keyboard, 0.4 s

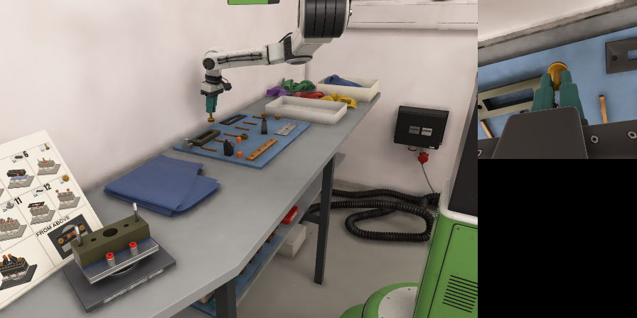R -133 442 1452, -14 98 10, 56 0 83, 11. Base. Camera 1397, -1 42 91, 100 3 0

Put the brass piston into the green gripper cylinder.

> r37 x11
